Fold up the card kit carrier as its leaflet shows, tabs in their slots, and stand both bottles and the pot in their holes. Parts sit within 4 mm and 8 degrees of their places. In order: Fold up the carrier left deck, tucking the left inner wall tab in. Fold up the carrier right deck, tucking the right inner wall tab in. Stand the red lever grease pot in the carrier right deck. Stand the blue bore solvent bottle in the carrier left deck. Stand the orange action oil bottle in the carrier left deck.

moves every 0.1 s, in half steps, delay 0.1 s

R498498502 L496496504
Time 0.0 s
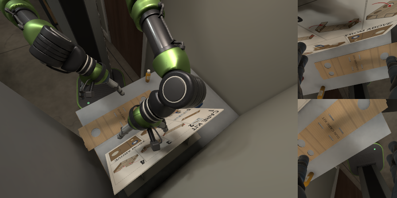C561 R464621320502600499400502491126t500425646i512574647m488574647e386566382 L504614282500600498403500476126t500575645i512426647m488426647e492536366

B497498505
B489491517
B478482534
B468474550
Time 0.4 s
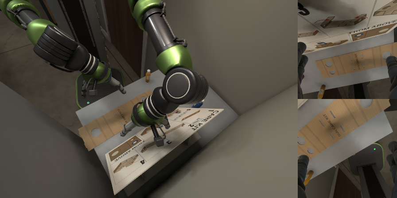C561 R466621323501600499401501488126t500425646i512574647m488574647e385566383 L507614287500600499404500473126t500575645i512426647m488426647e491536370

L489488513 B461468561
B457464567
B456463568
B459465564
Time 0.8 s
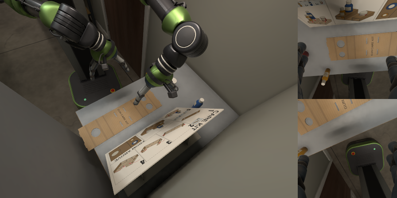C561 R468620346502600499404501473126t500425646i512574647m488574647e379566393 L514613316500600498409500458126t500575645i512426647m488426647e486537397

B465470556
B474477543
B484486527
hold
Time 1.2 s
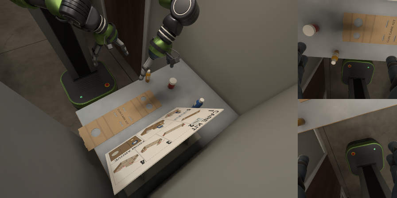C561 R466620369502600499410502457126t500425646i512574647m488574647e372565399 L517613348501600498418500443126t500575645i512426647m488426647e477535420

hold
hold
hold
hold
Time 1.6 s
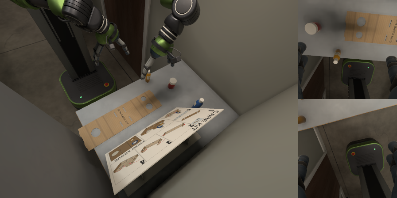C561 R468621369502600500410501456126t500425646i512574647m488574647e372566399 L518614349500600499418500442126t500575645i512426647m488426647e476535423

hold
hold
hold
hold
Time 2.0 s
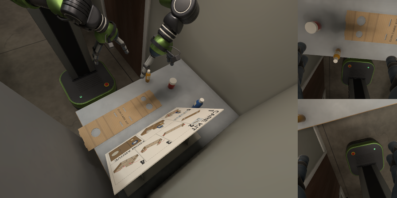C561 R466620370502600499410501456126t500425646i512574647m488574647e371566400 L517613349501600499418500442126t500575645i512426647m488426647e476536423

hold
hold
hold
R498496496 L486500499494500500500t500498500i500502500m500502500
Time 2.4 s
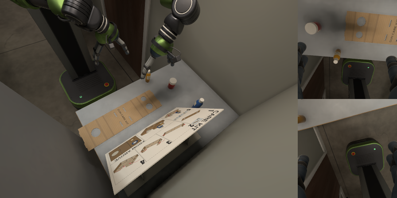C561 R467621370502600499410501456126t500425646i512574647m488574647e371566400 L518614349501600499418500442126t500575645i512426647m488426647e476536423

R499494488498498498500 L475506494488502503500t500490500i500510500m500510500
R502488474496496496500 L457516485477502508500t500488500i500512500m500512500
R505486461494492494500 L440526477467504513500t500489500i500511500m500511500
R508480447491490493500 L421532470453504518500t500489500i500511500m500511500
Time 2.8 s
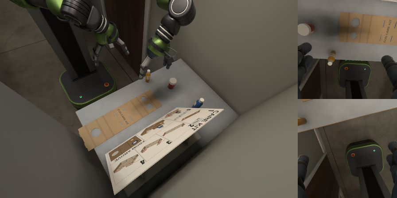C561 R467620367503600498411502455126t500425646i512574647m488574647e372565399 L514615347498600490418493443112t500565646i512436647m488436647e474539425

R511476435487488493500 L407534465443504520500t500489500i500511500m500511500
R510470423485488491500 L399530470435500521500t500489500i500511500m500511500
R510466415485486491500 L398520474429496521500t500489500i500511500m500511500
R509464411485486489500 L403508485427490520500t500489500i500511500m500511500
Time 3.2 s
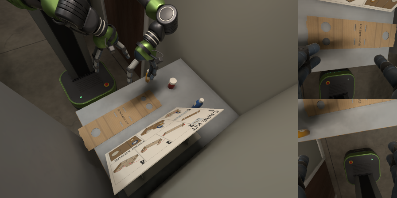C561 R470616356508599491414502448126t500425646i512574647m488574647e374563395 L498621341487590460419466452087t500553646i512449647m488449647e466551433

R507464411485484489500 L409496495427484520500t500489500i500511500m500511500
R507462411483486489500 L421484510427478520500t500489500i500512500m500512500
R505462411483486489500 L432472525429472517500t500497500i500501500m500501500
R512450395481492487500 L434470553431468515500t500491498i500507499m500507499
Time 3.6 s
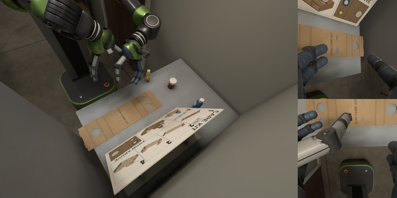C561 R470611344515598484422502437126t500424645i512574647m488574647e376561390 L486618337483566427430440463062t500540646i512461647m488461647e455563446

R519442382487498489500 L436470581429458509500t500497500i500503500m500503500
R500498502502502500500 L502494500498500496500t500501500i500501500m500501500
Rt500502501 Lt500505500
Lt500505500
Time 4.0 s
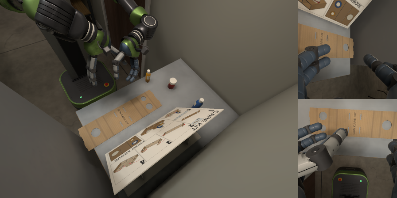C561 R470610339521595479427501431126t500424645i512574647m488574647e374561389 L483616338480560422436432464054t500535645i512464647m488464647e452565449

R496502504 Lt500504500
hold
L498496502496498496500t500498500i500504500m500504500
R492496499502504502500 L506496506t500495500
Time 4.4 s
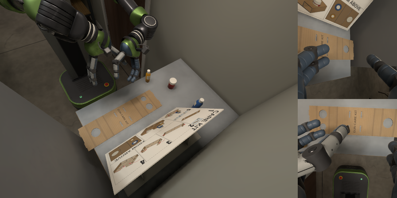C561 R469610340520596481427501432126t500425646i512574647m488574647e375561389 L484616337482559421435433465061t500541646i512462647m488462647e452565449

R485494493 L519496511i500504500m500504500
R471492486 L542492521t500499500i500501500m500501500
R456488481 L562488529498500500500t500495499i500505499m500505499
R442484470500500500500 L567484533490496501500t500498500i500501500m500501500
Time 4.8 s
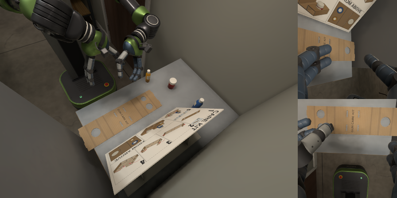C561 R467609338519596481426501433126t500425646i512574647m488574647e374561388 L489615339483558420435433465054t500537646i512466647m488466647e453565450

R437478461t500499500 L557482536482490501500t500495499i500504499m500504499
R444474450496498498500 L521480537468482502500t500500501i500499500m500499500
R460472443494496496500 L483476537456474505500
R485468433492496495500 L451472546446464508500t500501500
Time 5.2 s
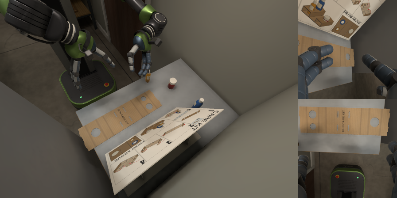C561 R458607332519596481426501433126t500425646i512574647m488574647e369563388 L497613344486550415437429468047t500533645i512469646m488469646e456565452

R508466427489494493500 L436470559443456510500
R530464421485494491500 L434470579445448512500
R542462419483492489500 L441472599451444514500
R546460418483492489500 L453476616459444515500
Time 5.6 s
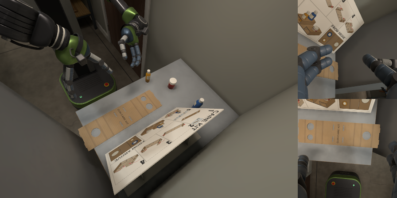C561 R458601320524594476428500430126t500424646i512574647m488574647e371560382 L489607353506522403447418479049t500534645i512468646m488468646e440573466

R544458422483492491500 L461480625465444517500
R539460431485494491500 L471484623473450518500
R532466443485494493500 L478488612479456518500
R523474458490496495500 L484492585487468513500
